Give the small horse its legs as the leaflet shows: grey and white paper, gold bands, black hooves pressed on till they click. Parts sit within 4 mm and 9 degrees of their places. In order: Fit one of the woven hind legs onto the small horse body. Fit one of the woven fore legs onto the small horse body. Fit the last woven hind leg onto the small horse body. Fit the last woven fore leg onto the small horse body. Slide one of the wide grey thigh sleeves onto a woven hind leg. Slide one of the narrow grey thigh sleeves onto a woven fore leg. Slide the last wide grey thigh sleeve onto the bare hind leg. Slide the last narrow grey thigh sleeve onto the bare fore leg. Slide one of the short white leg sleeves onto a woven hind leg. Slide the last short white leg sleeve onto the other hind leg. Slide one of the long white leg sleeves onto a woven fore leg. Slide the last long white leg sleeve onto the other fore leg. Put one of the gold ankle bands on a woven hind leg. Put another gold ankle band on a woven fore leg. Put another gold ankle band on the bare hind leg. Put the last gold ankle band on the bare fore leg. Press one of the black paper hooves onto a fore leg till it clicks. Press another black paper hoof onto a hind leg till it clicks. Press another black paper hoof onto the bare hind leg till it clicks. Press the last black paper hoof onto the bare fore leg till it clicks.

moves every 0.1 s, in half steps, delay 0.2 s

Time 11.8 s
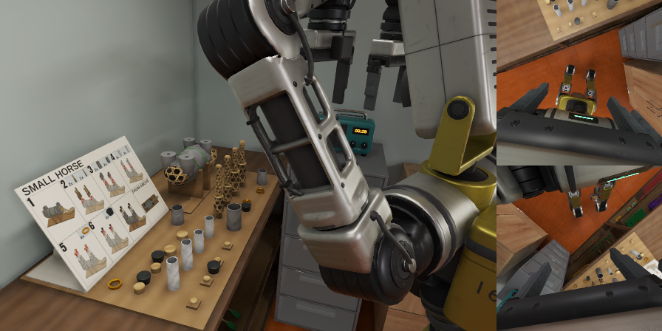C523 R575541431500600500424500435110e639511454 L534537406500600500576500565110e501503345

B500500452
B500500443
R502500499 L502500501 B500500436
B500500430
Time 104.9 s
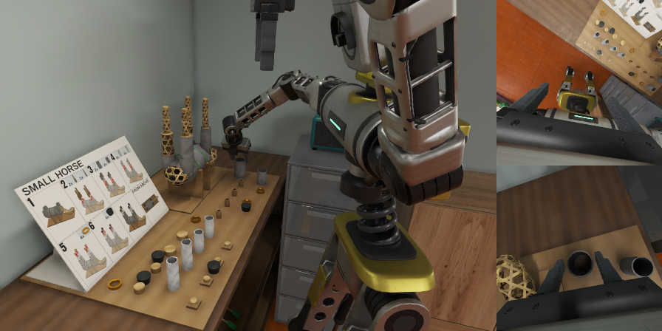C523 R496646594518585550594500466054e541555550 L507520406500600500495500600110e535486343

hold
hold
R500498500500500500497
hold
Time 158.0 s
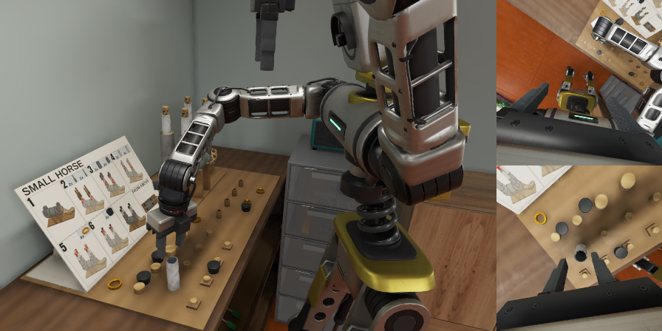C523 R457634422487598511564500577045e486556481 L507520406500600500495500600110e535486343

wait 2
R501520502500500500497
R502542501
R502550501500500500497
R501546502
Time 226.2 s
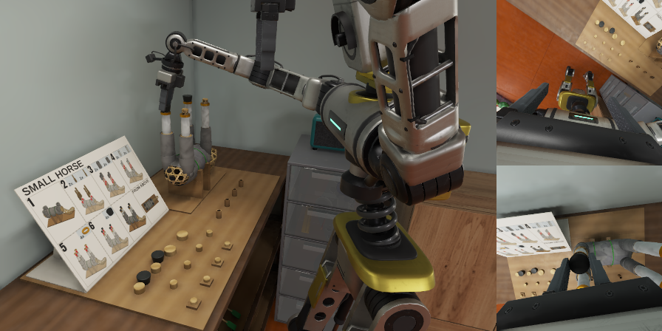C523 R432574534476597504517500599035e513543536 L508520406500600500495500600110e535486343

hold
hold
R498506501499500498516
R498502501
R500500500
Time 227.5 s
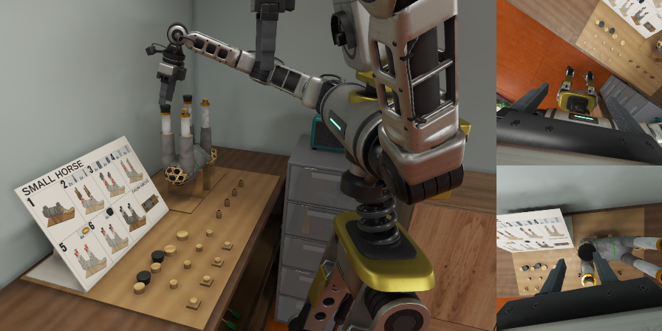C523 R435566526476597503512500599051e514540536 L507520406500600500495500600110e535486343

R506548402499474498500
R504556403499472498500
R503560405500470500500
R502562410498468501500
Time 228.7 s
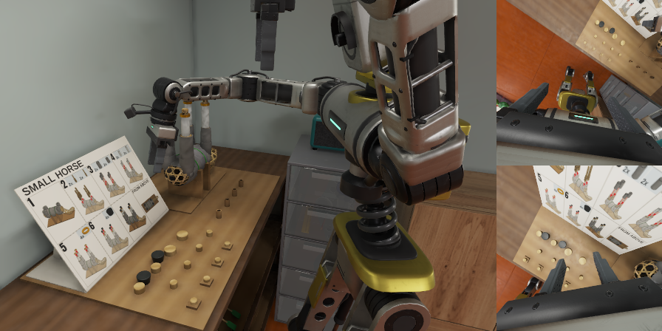C523 R437604466480597487447500585051e499554521 L507520406500600500495500600110e535486343

R499574421500470500500
R499576421498472501500
R500578423498472501500
R501580427501472502500
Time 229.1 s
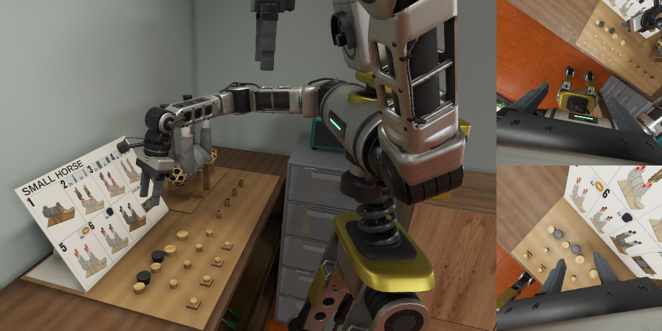C523 R437620448484597483428500570051e493563509 L507520406500600500495500600110e535486343

R502580430501476502500
R501580439500480500500
R500578450500486500500
R499560469498492501500
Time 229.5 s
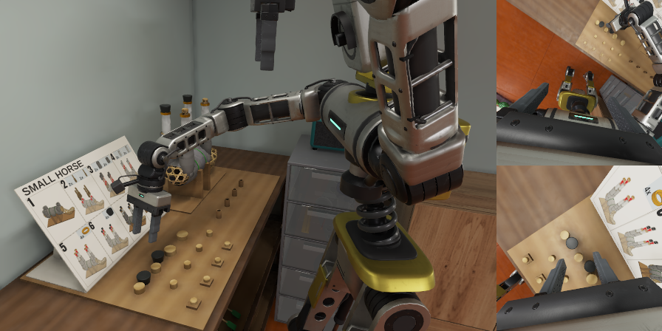C523 R437638432487597480416500554051e490572494 L507520406500600500495500600110e535486343

R500540485
R499520496
hold
hold
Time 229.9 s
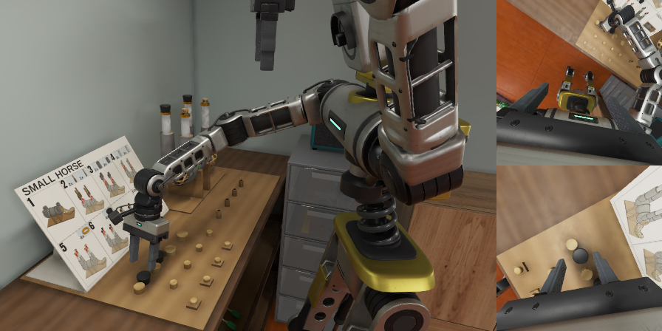C523 R437650426489597479413501550051e491577488 L507520406500600500495500600110e535486343

hold
hold
R500516500500500500497
R500532500
R500538500500500500497
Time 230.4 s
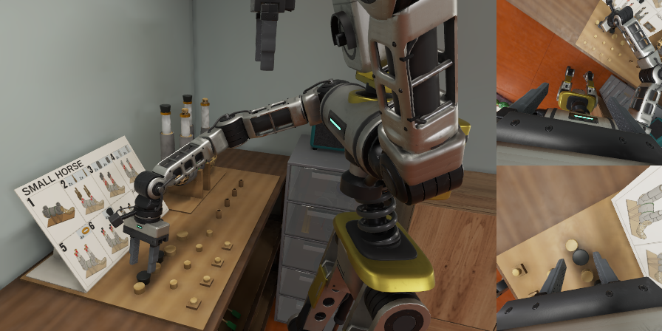C523 R437650426488597479413500550051e491577488 L507520406500600500495500600110e535486343

R498532501
R500528500500500500497
R500520500
R500510500
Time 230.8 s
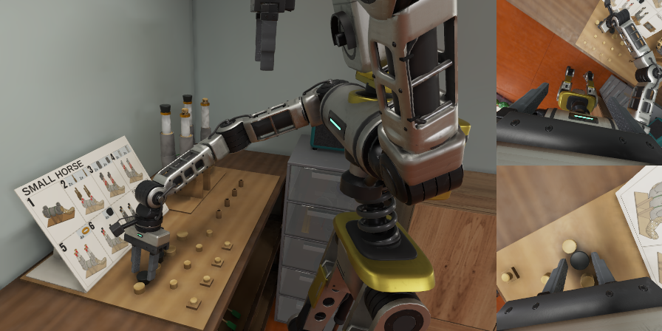C523 R437658426488597479413501550042e492581484 L507520406500600500495500600110e535486343

R500504500
hold
R500500500501500502497
hold
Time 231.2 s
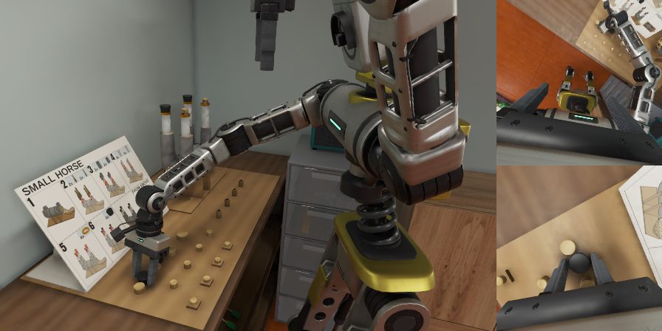C523 R437660426488597479413501550042e493581484 L507520406500600500495500600110e535486343

R498498501500500500497
hold
R500500500500500500497
hold
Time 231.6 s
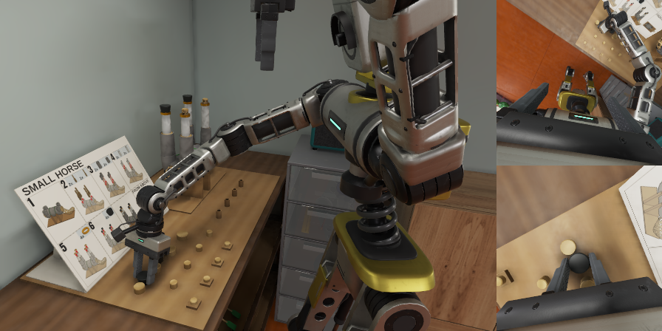C523 R437660426488597479413500550036e493581484 L507520406500600500495500600110e535486343

R500500500500500500497
hold
R500500500500500500497
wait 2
R501480502
R501456504
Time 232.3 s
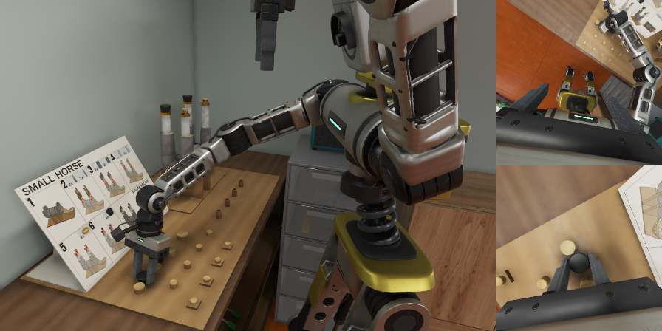C523 R437660426488597479413500550035e493581484 L507520406500600500495500600110e535486343

R500432515500502500500
R502414527
R504406541500504500500
R507406550499506498500
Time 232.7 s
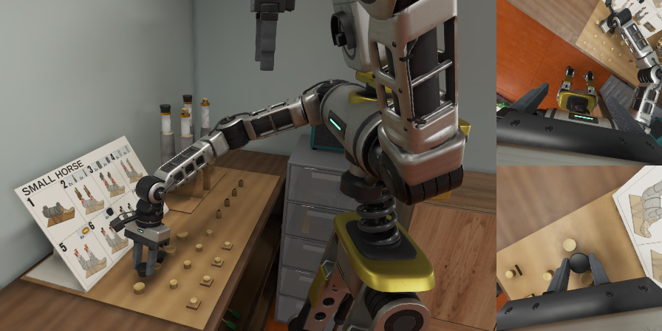C523 R437649428487597479414500550035e491575492 L507520406500600500495500600110e535486343

R508408554499508498500
R507410558501508498500
R506412563501508498500
R507412565500508500500
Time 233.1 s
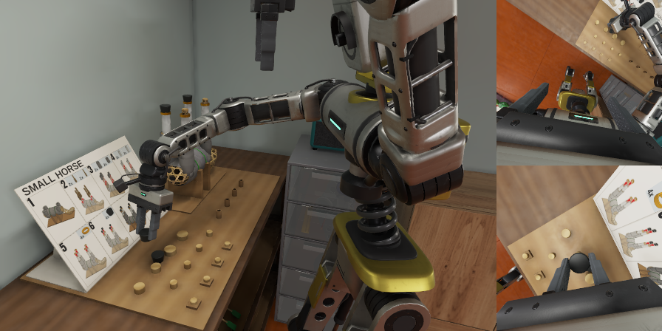C523 R438628439486597479416500555035e493565507 L507520406500600500495500600110e535486343

R507416567500510500500e523452556
R509418570499510498500e526456553
R509422572501508498500
R508424575502508499500
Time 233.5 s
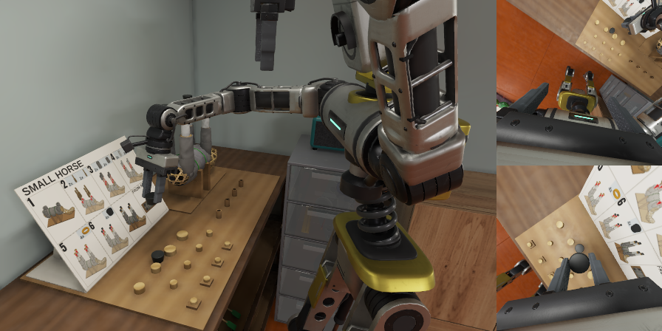C523 R440609453485597480420500560035e498555519 L507520406500600500495500600110e535486343

R508426577500510500500
R509428579499510498500
R510430583499510498500
R509434585500510500500
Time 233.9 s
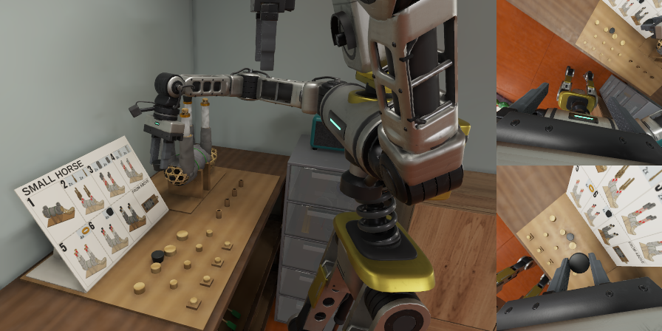C523 R442592470484597482425500566035e505549529 L507520406500600500495500600110e535486343

R509440587502508499500
R511444591502508499500
R511448593500508500500
R512452597500508500500
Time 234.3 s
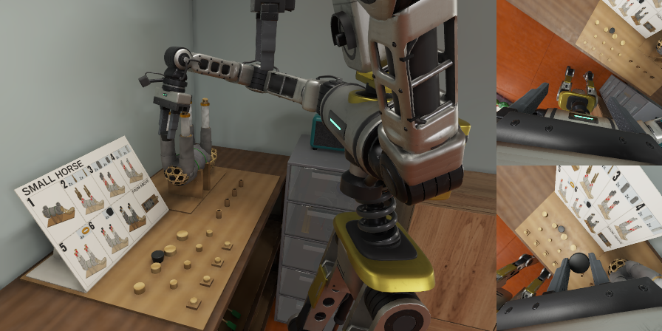C523 R444578489483597483429500571035e513545536 L507520406500600500495500600110e535486343

R511458599500508500500
R511466599502508499500
R512478597502506499500
R510490589500504500500
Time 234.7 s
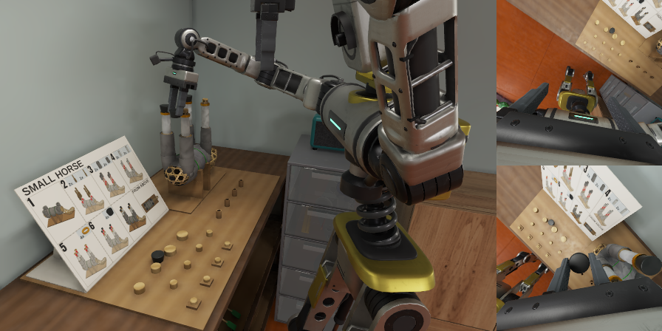C523 R447568510482597483434500575035e521543541 L507520406500600500495500600110e535486343

R507502567
R506506540
R503506518
hold
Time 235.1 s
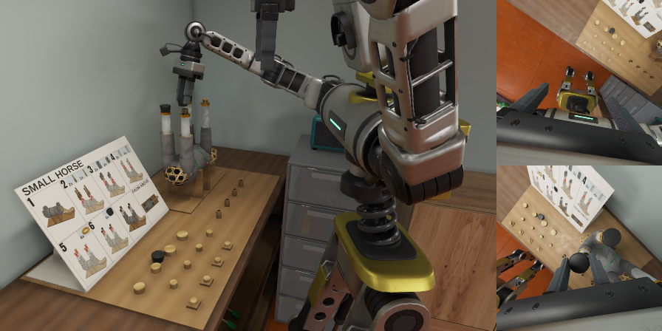C523 R449566527481597484435500576035e525543544 L507520406500600500495500600110e535486343

hold
R498500501
hold
hold
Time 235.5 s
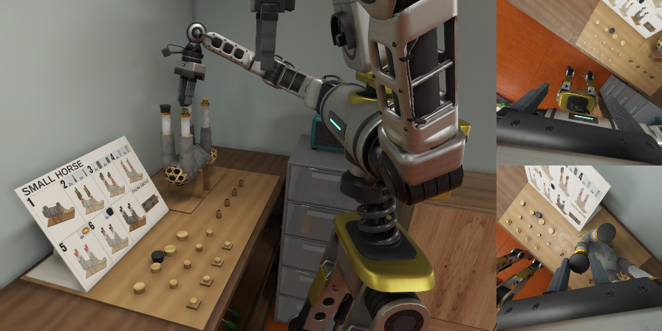C523 R449567529481597484435500576035e525543544 L507520406500600500495500600110e535486343

hold
R502508499
R502516499
R500522500
R500524500
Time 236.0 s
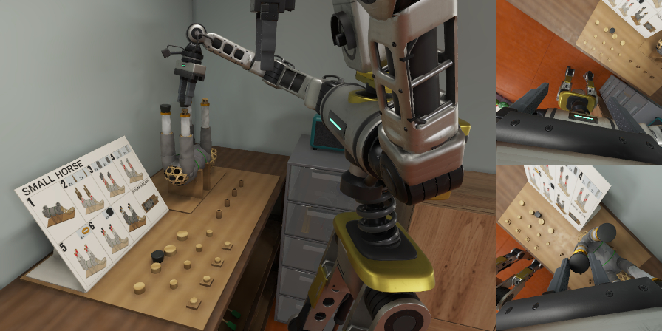C523 R449569528481597484435500576035e526544544 L507520406500600500495500600110e535486343

R500522500
R500516500
R500512500
R500510500
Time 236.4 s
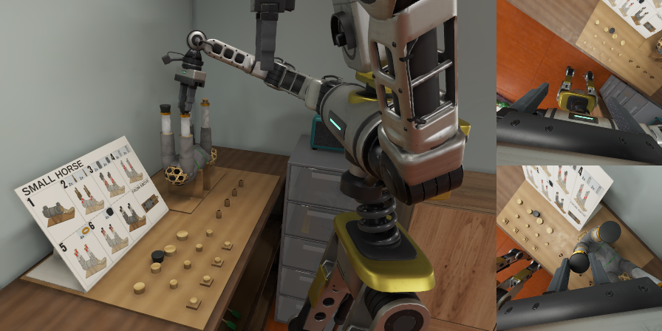C523 R449573528481597484435500576035e527545545 L507520406500600500495500600110e535486343

R500510500
hold
hold
R500504500501500498516e502492499
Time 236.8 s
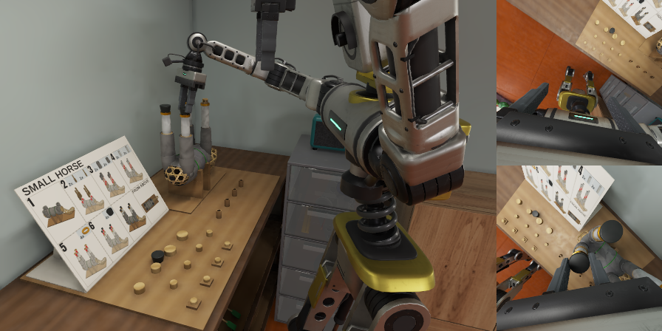C523 R449574528481597484435500576035e527546545 L508520406500600500495500600110e535486343

R500500500
R498496501
R498496499
R493490490
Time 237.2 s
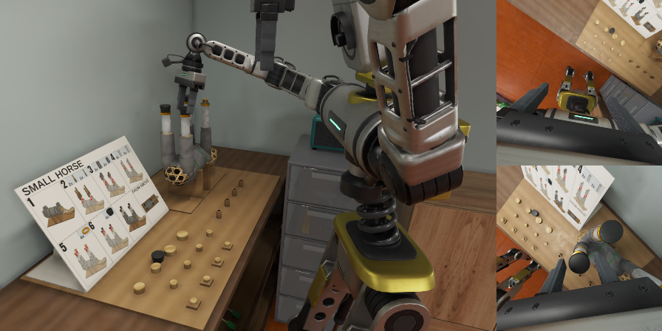C523 R449574528482597485435500576051e527545545 L507520406500600500495500600110e535486343

R483486478
R470496457500498500500
R460514435500496500500
R458534423500494500500
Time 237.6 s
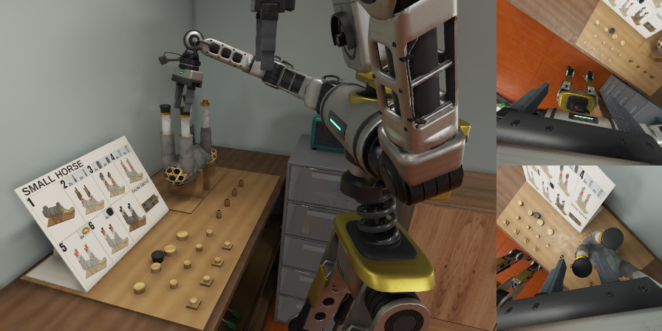C523 R446572523482597484435500576051e523544542 L507520406500600500495500600110e535486343

R463546417500492500500
R469556417500490500500
R475560418501490502500
R480566420499490502500
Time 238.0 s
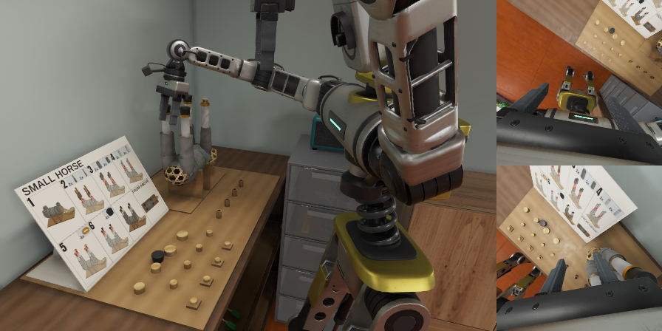C523 R437582506483597484431500572051e513546536 L507520406500600500495500600110e535486343

R485570423498490501500
R490572424500490500500
R494572425500488500500
R497576428500488500500
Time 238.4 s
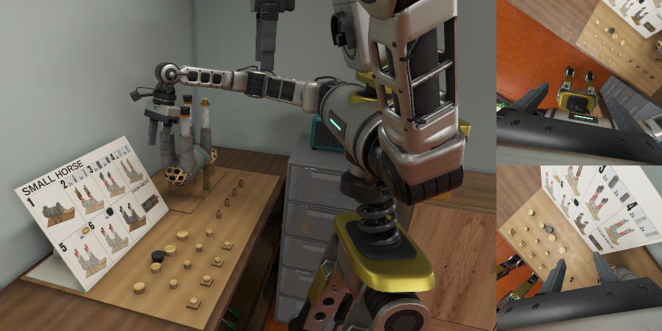C523 R434597488484597482425500567051e507552530 L507520406500600500495500600110e535486343

R502578429498488501500
R505580432498490501500
R507580433500490500500
R510582434501490502500e482528468
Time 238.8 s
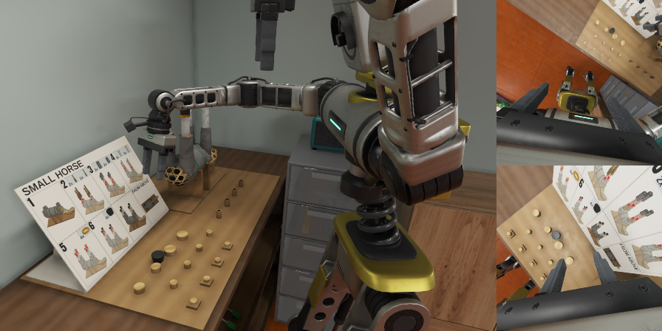C523 R434614473486597480420501560051e502559524 L507520406500600500495500600110e535486343

R514582435501490502500
R517584439500490500500
R518584442498492501500
R517580447498494501500
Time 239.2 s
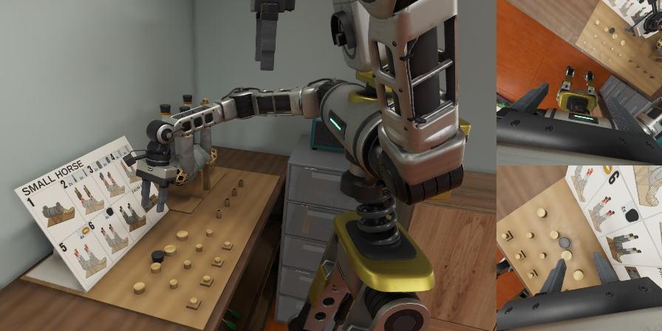C523 R437632458487597480415500553051e498566516 L507520406500600500495500600110e535486343

R518572455500494500500
R516554468
R509534481
R504516493
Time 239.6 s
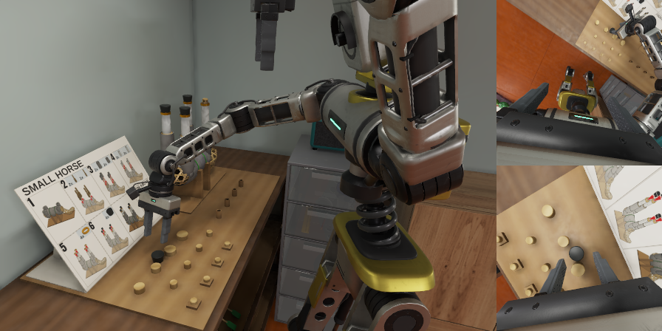C523 R440648449488597479413500550051e496574509 L507520406500600500495500600110e535486343

hold
R500500500
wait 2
R500516500500500500497
R498532501
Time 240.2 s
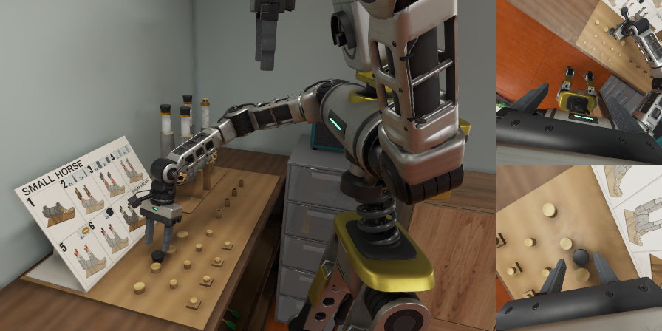C523 R441650448488597479413500550051e496575508 L507520406500600500495500600110e535486343

R498538501500500500497
R500534500
R499526498500500500497
R500520500
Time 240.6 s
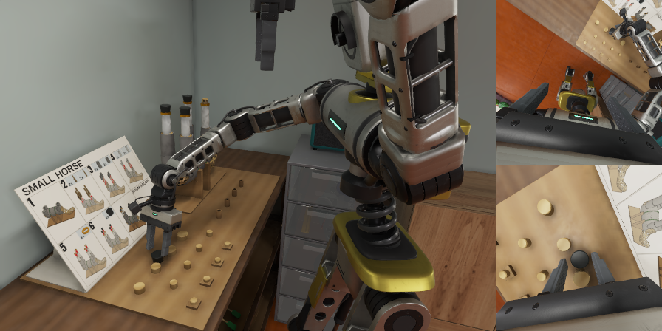C523 R441657448488597479413500550045e497578505 L507520406500600500495500600110e535486343

R500510500
hold
hold
R500500500500500500497
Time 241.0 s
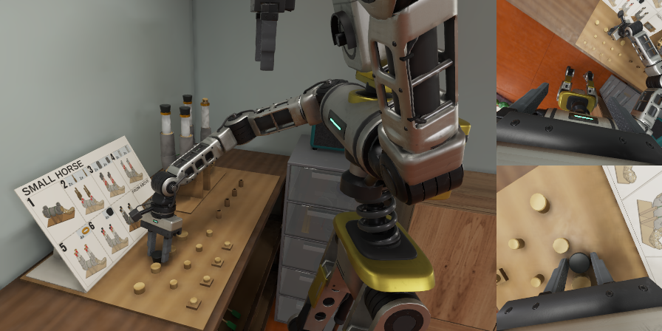C523 R441660448488597479413500550042e497580504 L507520406500600500495500600110e535486343

hold
R500500500500500500497
hold
R500500500500500500497
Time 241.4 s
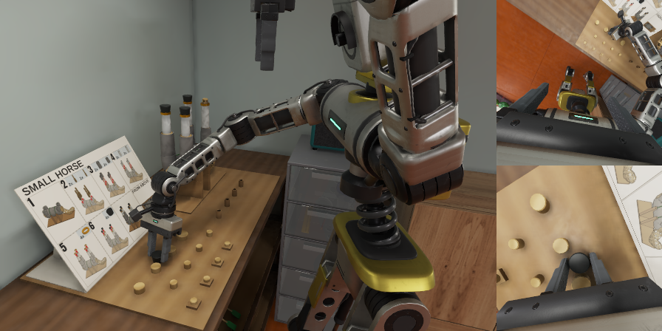C523 R441660448488597479413500550036e497580504 L507520406500600500495500600110e535486343

hold
R500500500500500500497
hold
R500500500500500500497
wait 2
R500480500
R501458502
R503432510500502500500
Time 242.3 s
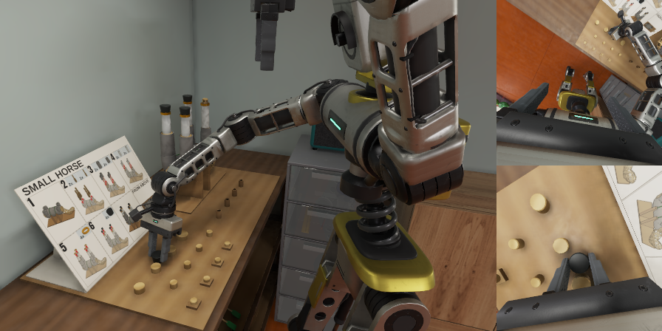C523 R441660448488597479413500550035e497579505 L507520406500600500495500600110e535486343

R512418519500506500500
R518410532500512500500
R523410543500514500500
R526412551500518500500
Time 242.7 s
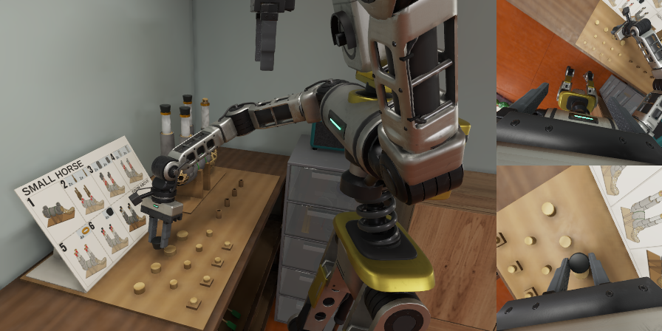C523 R442644450487597479415500553035e498571514 L507520406500600500495500600110e535486343

R529416554499520498500
R529420560499520498500
R528422565499520498500
R527426569499522498500
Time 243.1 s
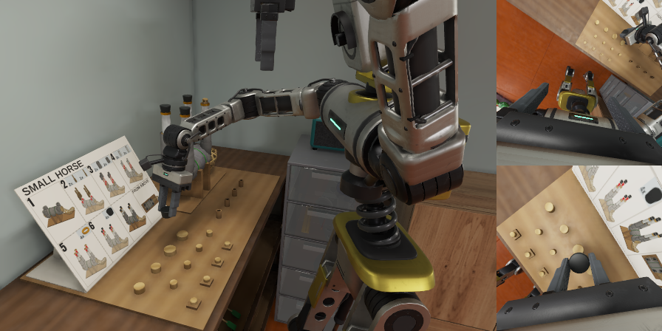C523 R448625462484597481423500564035e506562528 L507520406500600500495500600110e535486343

R526428572502524499500e548460548
R526430574502524499500
R525432576499524498500
R522436581499524498500
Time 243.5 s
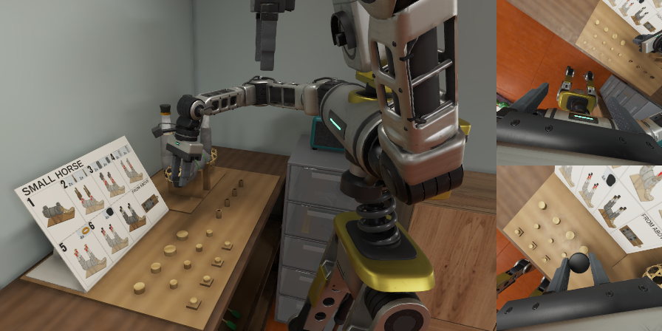C523 R454609477481597484435499576035e516554538 L507520406500600500495500600110e535486343

R521438584499524498500
R519440584500524500500
R519442584500524500500
R516446587502524499500
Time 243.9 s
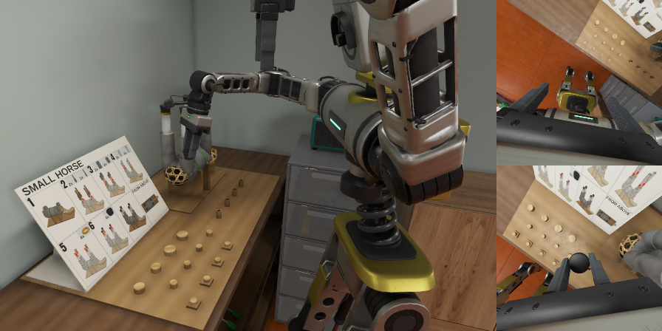C523 R459594495479597487450500587035e529550546 L507520406500600500495500600110e535486343

R514448590501524498500
R511452593499524498500
R510454595500524500500
R508456596502522499500
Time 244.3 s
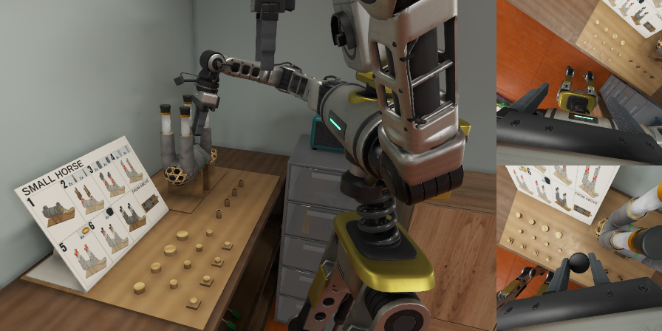C523 R463582514477597492467500594035e539548549 L507520406500600500495500600110e535486343

R506460596502522499500
R503464599500522500500
R499468601500520500500
R495472602502518499500
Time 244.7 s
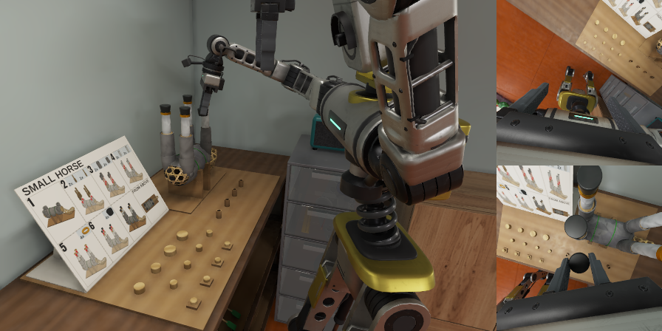C523 R464573535476597496483500599035e543547551 L507520406500600500495500600110e535486343

R493478600502516499500
R489484595502514501500
R488492585502510501500
R487498562e477486492
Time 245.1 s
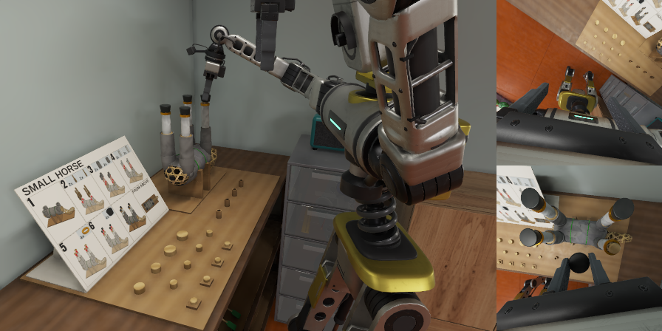C523 R463567557476597498496501600035e540546550 L507520406500600500495500600110e535486343

R491502538502502499500
R493502519
hold
hold
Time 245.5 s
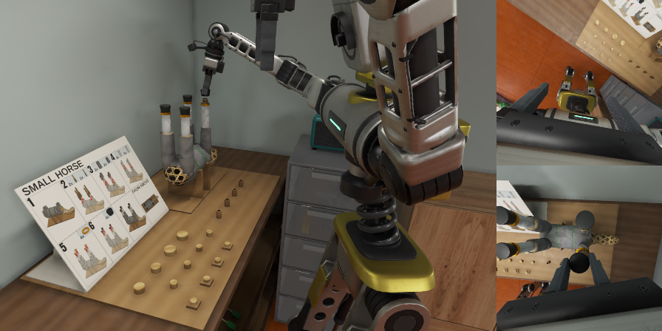C523 R461567569476597499500501600035e536544548 L507520406500600500495500600110e535486343

hold
hold
R500510500
R499518498
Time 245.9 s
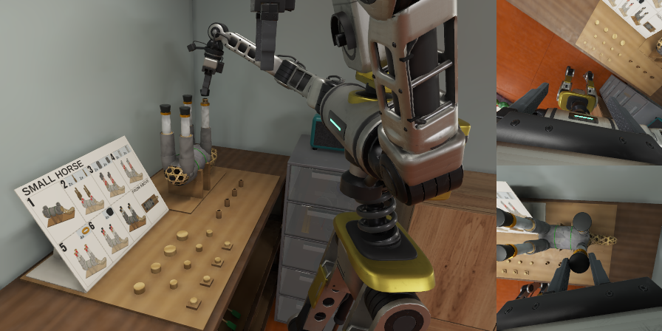C523 R461567570476597500500500600035e536544548 L507520406500600500495500600110e535486343

R500522500
R500522500
R500520500
R500518500
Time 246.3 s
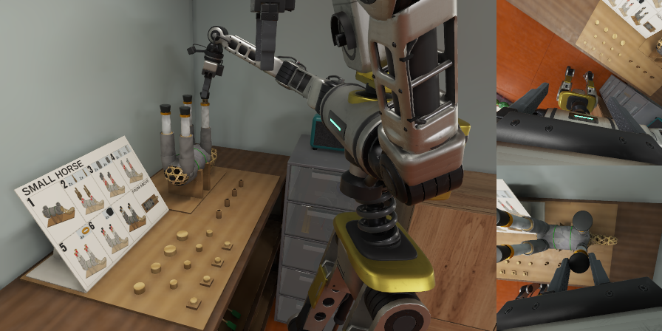C523 R461571570476597500500500600035e538546549 L507520406500600500495500600110e535486343

R500514500
R500510500
R500510500
R500512500
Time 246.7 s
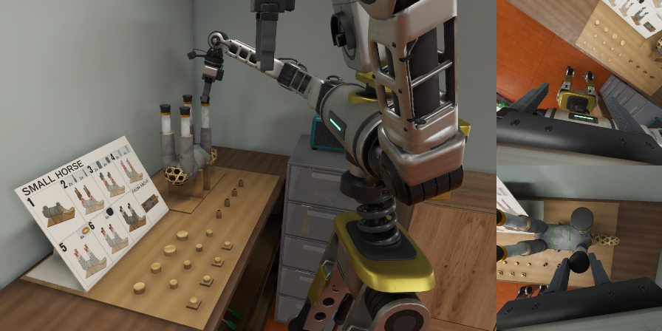C523 R461574569476597500500500600035e539546549 L507520406500600500495500600110e535486343

hold
R501510502
hold
hold
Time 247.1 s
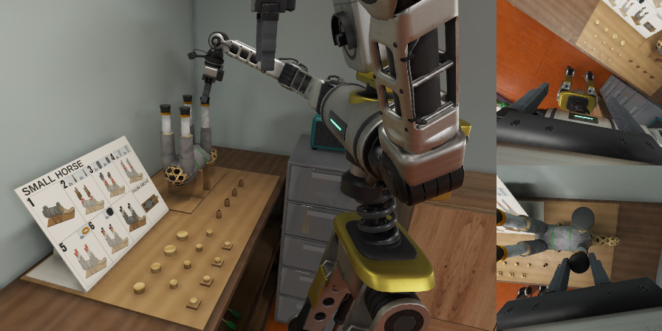C523 R461574569475597500500500600035e539546550 L508520406500600500495500600110e535486343

R501504502499500498516
R501500502
hold
R501494498
R511480495
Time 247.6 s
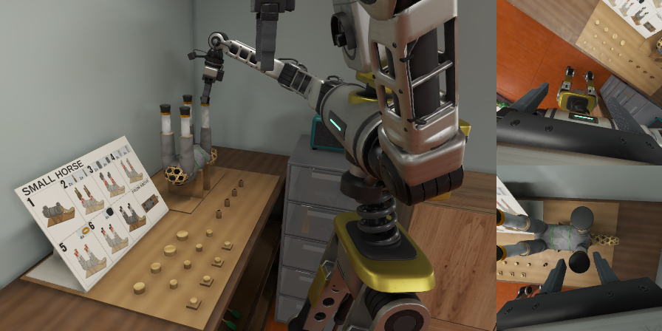C523 R461574570476597500500500600051e539546549 L507520406500600500495500600110e535486343

R521462494
R535438492
R544422487
R540430488
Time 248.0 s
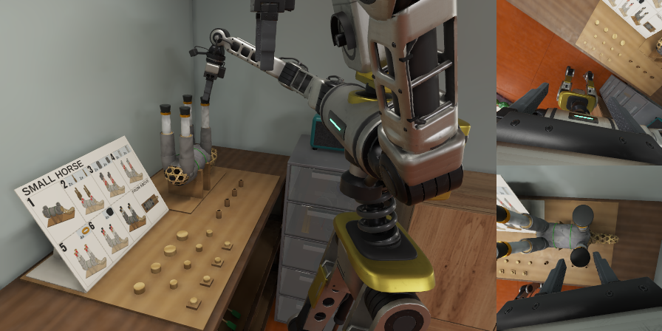C523 R464568569476597500500500600051e541545550 L507520406500600500495500600110e535486343

R531448491
R525458493
R523460493e508480500
R519464494e512472498
